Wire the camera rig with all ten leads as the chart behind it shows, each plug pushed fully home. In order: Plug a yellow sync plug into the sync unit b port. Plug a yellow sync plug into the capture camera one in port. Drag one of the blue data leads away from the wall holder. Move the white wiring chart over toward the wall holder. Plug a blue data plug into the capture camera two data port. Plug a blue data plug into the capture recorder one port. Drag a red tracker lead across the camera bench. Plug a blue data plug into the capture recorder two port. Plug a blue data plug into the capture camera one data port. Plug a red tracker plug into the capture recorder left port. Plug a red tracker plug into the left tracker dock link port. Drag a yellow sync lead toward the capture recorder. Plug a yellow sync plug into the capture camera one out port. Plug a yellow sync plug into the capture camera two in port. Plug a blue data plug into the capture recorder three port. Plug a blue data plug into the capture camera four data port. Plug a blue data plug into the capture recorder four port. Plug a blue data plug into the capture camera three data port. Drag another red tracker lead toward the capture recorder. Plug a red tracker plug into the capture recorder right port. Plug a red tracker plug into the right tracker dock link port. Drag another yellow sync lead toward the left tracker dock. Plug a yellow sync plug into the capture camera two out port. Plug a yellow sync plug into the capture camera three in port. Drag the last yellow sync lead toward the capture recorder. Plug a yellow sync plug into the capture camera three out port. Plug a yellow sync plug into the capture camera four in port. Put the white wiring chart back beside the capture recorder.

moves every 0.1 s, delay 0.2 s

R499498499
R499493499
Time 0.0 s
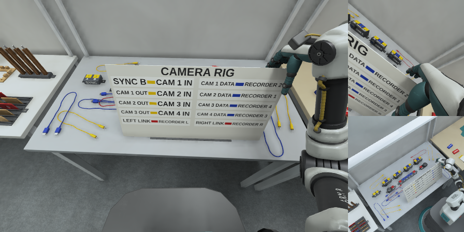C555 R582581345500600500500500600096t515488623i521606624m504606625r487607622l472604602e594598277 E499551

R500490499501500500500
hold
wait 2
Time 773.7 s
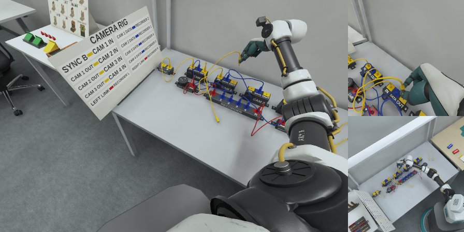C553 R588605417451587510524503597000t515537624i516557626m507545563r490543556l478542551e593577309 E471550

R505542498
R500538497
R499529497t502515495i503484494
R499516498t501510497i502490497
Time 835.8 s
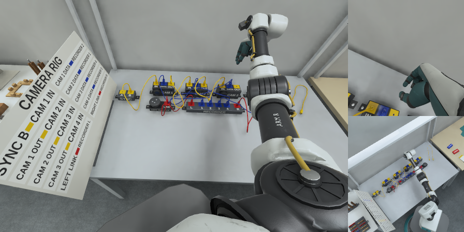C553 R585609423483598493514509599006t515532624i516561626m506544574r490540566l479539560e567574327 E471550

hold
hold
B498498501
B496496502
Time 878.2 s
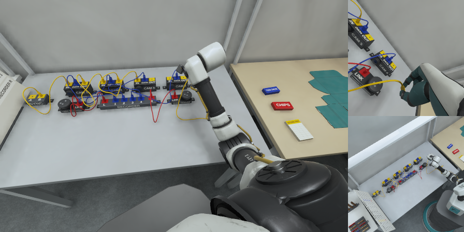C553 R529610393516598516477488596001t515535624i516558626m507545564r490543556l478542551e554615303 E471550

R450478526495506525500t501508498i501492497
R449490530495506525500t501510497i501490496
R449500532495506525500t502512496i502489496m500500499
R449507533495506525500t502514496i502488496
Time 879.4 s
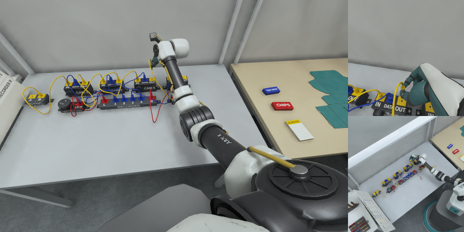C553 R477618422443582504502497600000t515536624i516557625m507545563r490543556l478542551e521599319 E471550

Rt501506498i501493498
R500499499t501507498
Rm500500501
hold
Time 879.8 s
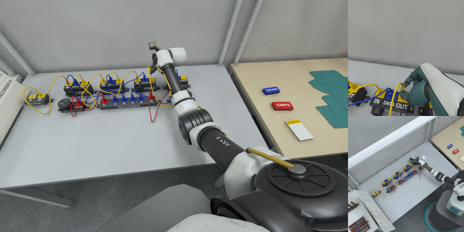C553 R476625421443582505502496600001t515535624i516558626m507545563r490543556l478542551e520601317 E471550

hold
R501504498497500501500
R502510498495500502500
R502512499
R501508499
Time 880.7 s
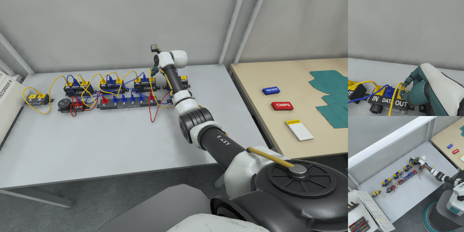C553 R476630421441581501502501600001t515535624i516558626m507545564r490543556l478542551e520600317 E471550

R500502499
R500501498
R500501498
hold
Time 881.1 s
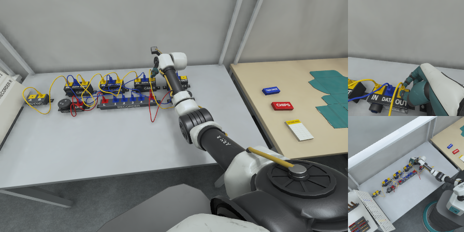C553 R476631422441581501502501600001t516535624i516558626m507545564r490543556l478542551e520600317 E471550

R500501499t501509497i501491497
Rt501511496i501490496
Rt502513496i502488496m500500499
Rt501514495i502487495
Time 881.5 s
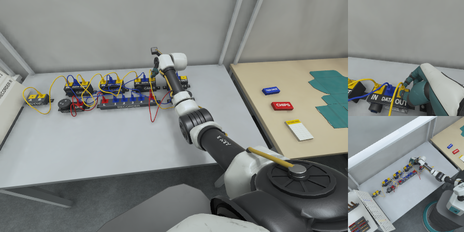C553 R476632422441581501503500600001t516536624i516557626m507545564r490543556l478542551e520600318 E471550

Rt501515494i502485494
Rt501516494i502484494
R499502498
R500505497t501515495i503485494
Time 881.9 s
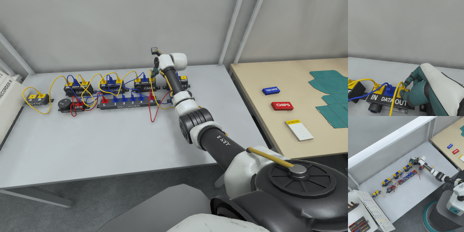C553 R476632422441581501503500600000t516536624i516557625m507545563r490543556l478542551e521600318 E471550

R500507497
R500507497
R500504498
R500504497
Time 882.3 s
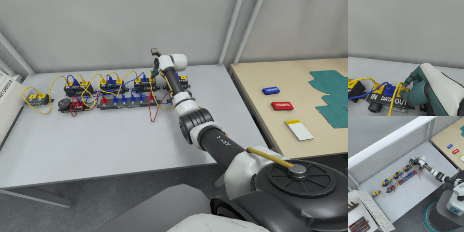C553 R476633422441581501503500600000t516536624i517557625m507545563r490543556l478542551e521601318 E471550

hold
hold
hold
R499505498t500515495i501486495
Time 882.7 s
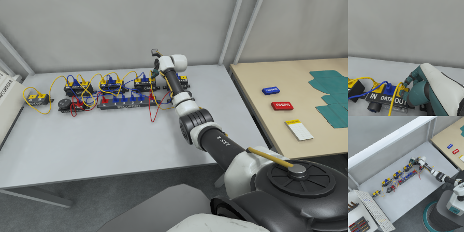C553 R476633422441581502503500600000t517536624i517557625m507545563r490543556l478542551e521601318 E471550

R499506498
R499507497
hold
hold
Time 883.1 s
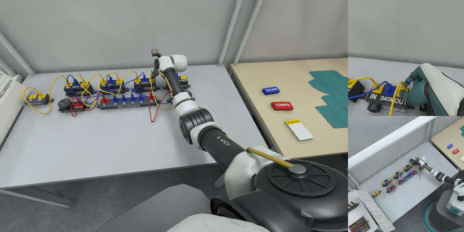C553 R476633422441581502503500600000t517536624i516557625m507545563r490543556l478542551e521601318 E471550

hold
Rt501503499i501493497m500500501
R496499497t501500500i500497499m500499502r500500502l500499501
Rm500499504r500499503l501499502
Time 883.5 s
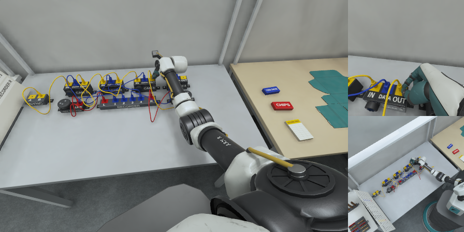C553 R477635422442581501503500600000t514543622i517553624m507545563r490543556l478542551e521601317 E471550

Rr500499503l501499503
R497499498t502499500i501497499l501500502
R499498500t502494501i500503500m500500502r500500502l501499503
Rt501489502i499510501r500500504l500499504
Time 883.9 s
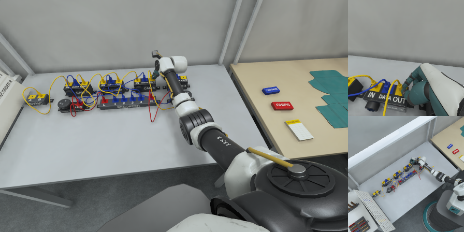C553 R477635422442581501503500600000t514542622i516554624m507544566r490542559l479541554e521601317 E471550

R499497500t501488502i498512501m500498505r500501504l500500503
R498495499500500496500t501490502r500500502l500500503
R497490499500500489500t500495501m500499504r500500502
R494486498500500482500t500499500
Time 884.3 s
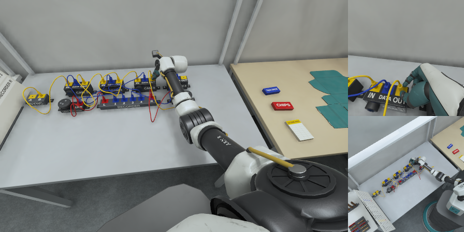C553 R477635422442581501502501600008t515531624i515563625m507543570r490542563l479540558e521600318 E471550

R492484498500500479500m499501502r500499501l500499501
R492485498500500479500r500499501
R492485498501500479500
R494488498501500483500r500499501
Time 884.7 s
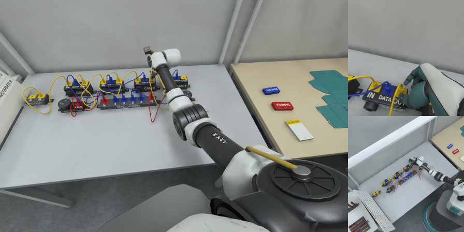C553 R476631422461592500503501600011t515528624i515566625m506543574r490541565l479539559e512594319 E471550

hold
R500496498500500497500
R501498498
hold
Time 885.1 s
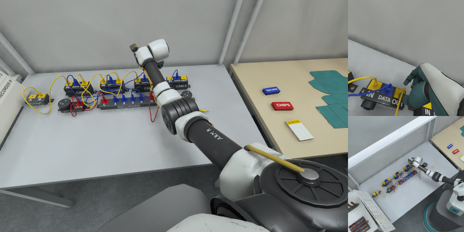C553 R475628422479598501503500600011t515529624i515566625m506543574r490540566l478539560e507590320 E471550

hold
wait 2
R500498497
hold
hold
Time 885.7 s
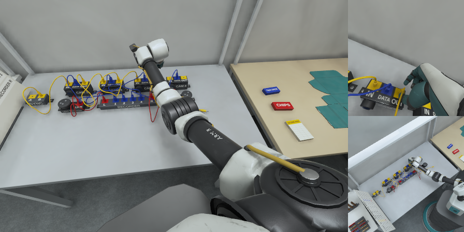C553 R475628422479598501503500600011t515529624i515566625m506543574r490540566l478539560e507590320 E471550

hold
R500499498t500504500i501496500
R500500498
Rt500504500i500496500
Rt500504500i500496500
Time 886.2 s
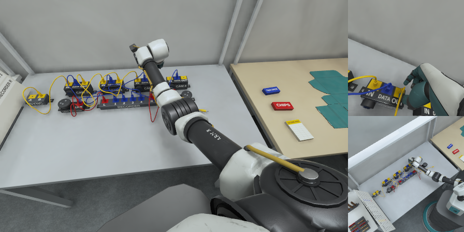C553 R475628421479598501503500600008t515530624i516564625m506543574r490540566l478539560e507590319 E471550

Ri500496500
Rt499503500i500495500
Rt499504500i500495500
Rt500504500i501495500
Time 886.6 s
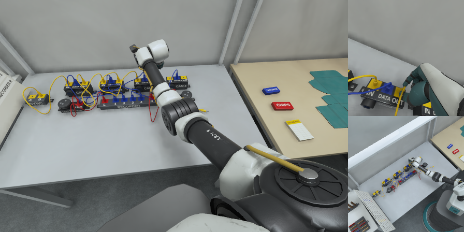C553 R475629421479598501503500600001t515535624i516559625m506543574r490540566l478539560e507591319 E471550

R500500499t500504500i500495500
R500503498t501502499i501497499
R501506498t501510497i502490496m500500498r500500498l501501498
R501508497t502516495i503484494m501500497r500500497
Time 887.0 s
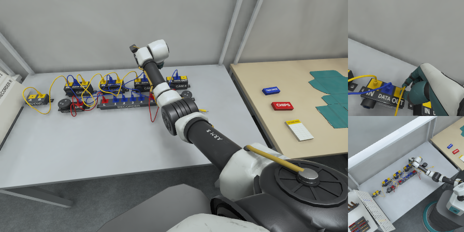C553 R475629422479598501503500600000t515537625i516555626m506543574r490540566l478539560e507590320 E471550

Rt501516495i502484494m501500497r500500497l501500497
Ri502484494m500500497r500500497l500500497
Rm500500497r500500497
Rm500500497r500500497l500500498
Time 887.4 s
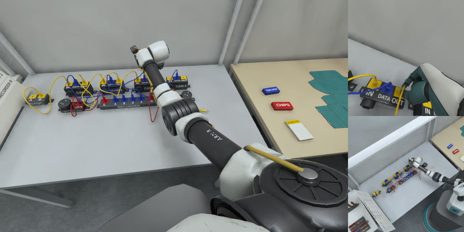C553 R475629422478598502503499600000t515538624i516554626m507543571r490540563l479539557e507591320 E471550

Rm500500497r500500497l501501498
R501508497t502517494i503484494m500500497l501501498
R501511496i503483493m500500497r500501497l500501498
R501515496
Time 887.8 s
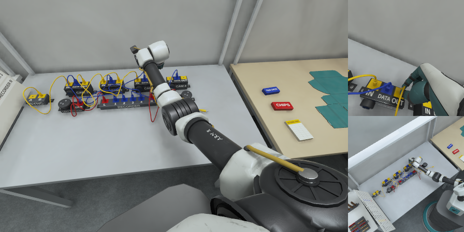C553 R475629422478598502503499600000t515538625i516554626m506543567r490540559l479540554e507591320 E471550

R501518495m500501498l500501498
R501519495t501512496i502489496r499501499l500501499
Rt500509497i501492497m500501501r499501501l500500501
hold
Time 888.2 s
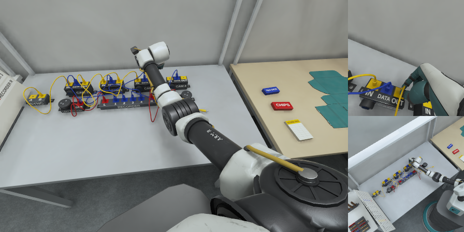C553 R475631423478598503503498600000t515538624i516554626m507544564r490541557l479541552e508591320 E471550

Rm500500503r500500503l500499502
hold
R499513496t501508498l501500501
R499506497t501504499i501496499m500500502r500500502l501500502
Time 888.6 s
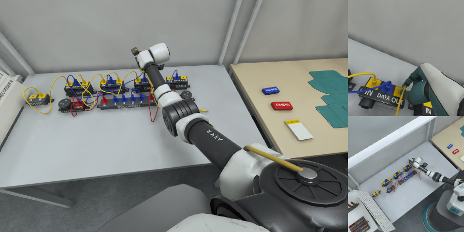C553 R475631423478598503503498600000t515538624i516554626m507544566r490541559l478541553e508591320 E471550

R499498499t500496500i499505500m500499505r500499504l501498503
R499497499t500491500i499511500m500500506r500499505l500499502
R499497499t500490500i499512500m500500505r500499503l500500502
Rt500492500i499508500r500500502l500500502
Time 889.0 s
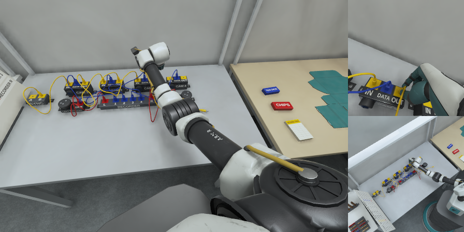C553 R475631422479598501503500600000t515536624i516556626m507544571r490541563l479539556e507590320 E471550

Rt500497500
Rr500500501l500500502
hold
hold
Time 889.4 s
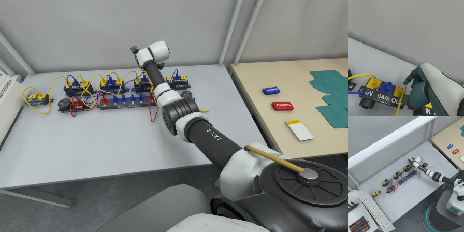C553 R475630422479598501503500600013t515527624i515566626m507544574r490540565l479539558e507591319 E471550

hold
hold
R508489500t500501500i500499500
R517478502
R524461503
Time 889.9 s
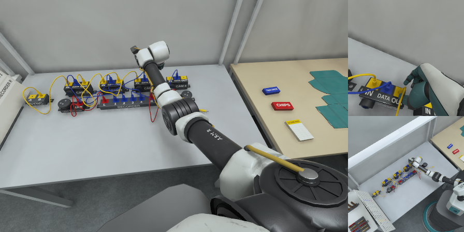C553 R476630422479598501503500600013t515527624i515566626m507544574r490540566l478539559e508591320 E471550

R525450500
R528441496500501498500
R534444491499501495500
R546464484498502490500
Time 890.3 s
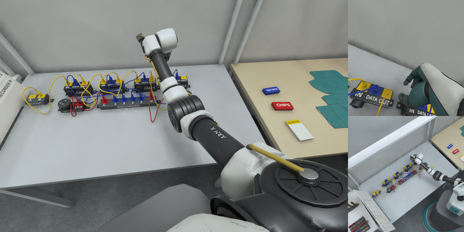C553 R486613422479598501503500600012t515528624i515565626m507544574r490540566l478539559e513590322 E471550

R557486478498502485500
R564503474497503482500
R565508473497503482500
R564511471497503481500
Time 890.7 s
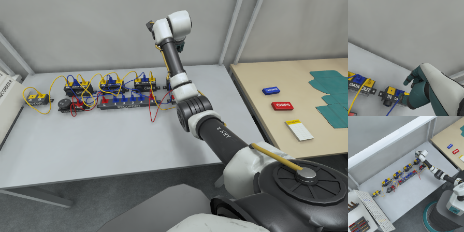C553 R506605415496600499506501600012t515528624i515565626m507544574r490540566l478539559e521594322 E471550

R562514468497503481500
R559518464497503481500
R555522462497504481500
R553525459497504481500
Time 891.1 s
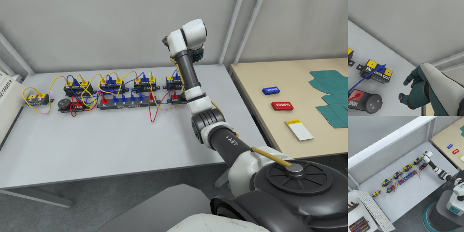C553 R530610403519598495511502599012t515528624i515565626m507544574r490540566l478539559e534605316 E471550

R553525458497504481500
R552525458497503481500
R552525459497503481500
R552526459497503481500
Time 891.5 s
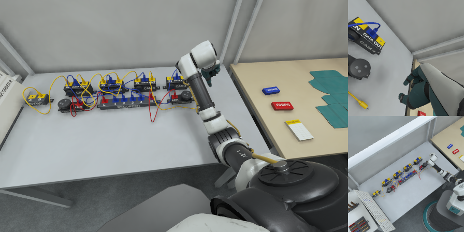C553 R552620388542590490516503599012t515528624i515565626m507544574r490540566l478539559e550615304 E471550

R552526459497504482500
R553526459497504482500
R552525460498503482500
R548523462498503483500
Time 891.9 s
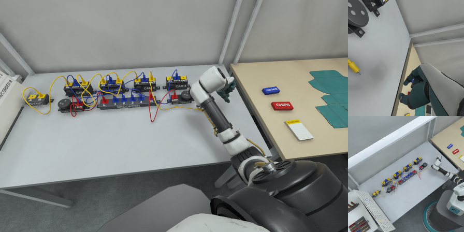C553 R572630372562577485521502598012t515528624i515565626m507544574r490540566l478539559e569619288 E471550

R543521466498503485500
R534516473498502488500
R525512480498502491500
R513506489499501495500
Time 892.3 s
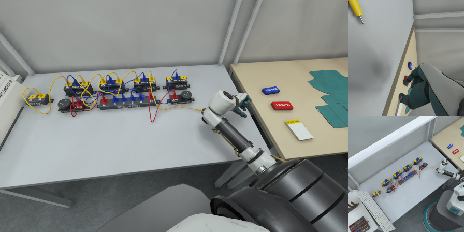C553 R590638359575563481525500597012t515528624i515565626m507544574r490540566l478539559e584615275 E471550

R505501496
R500499499
hold
hold
